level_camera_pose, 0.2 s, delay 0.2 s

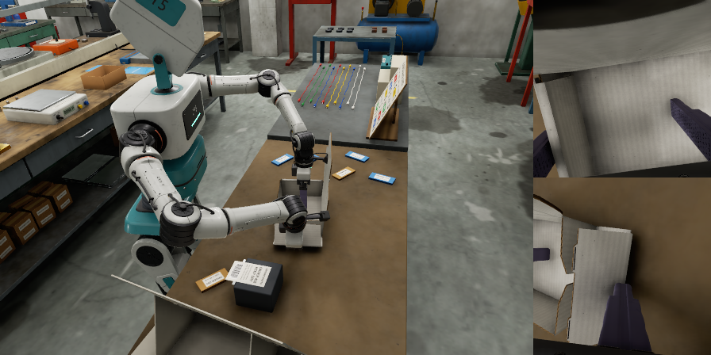R 52 851 930, 6 88 47, -11 47 -87, 0. L 97 887 1196, 0 100 -2, -12 -2 -99, 127. Base. Camera 1700, -3 54 84, 100 5 0
R513713482506588547489547413000 L524722549500600498488498401127 B500500500

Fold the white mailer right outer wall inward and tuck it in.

R514709489507582557490557419065 L524724549501600501488501401128
